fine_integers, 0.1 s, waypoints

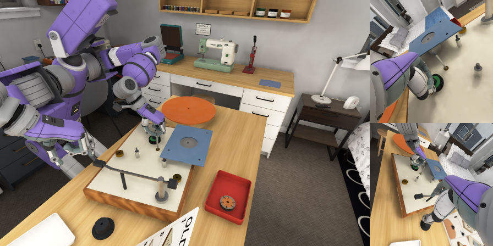R 393 -374 1068, 0 0 -100, 71 71 0, 38, tips 15 10 124, 15 83 125, 6 43 74, -10 40 66. L 486 -88 938, 1 -1 -100, -100 -8 -1, 0, tips 17 -40 105, 19 -52 106, 6 -43 74, -10 -40 66. Base. Camera 741 -649 1423, -19 80 -56, 97 25 3
39299,-37438,106844,11989,29024,-55,3792,1495,1025,12449,1494,8309,12541,643,4324,7430,-983,4010,6631,48574,-8815,93775,-23111,21246,-159,0,1718,-4013,10500,1937,-5159,10619,638,-4345,7415,-994,-4050,6607,0,0,0

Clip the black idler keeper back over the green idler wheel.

39457,-37471,106788,12104,29019,52,3777,1491,1032,12450,1496,8323,12542,644,4324,7440,-982,3979,6552,48554,-8653,95439,-23119,21258,57,0,1820,-3949,10656,1930,-5277,10765,628,-4377,7375,-998,-4074,6546,19,8,6
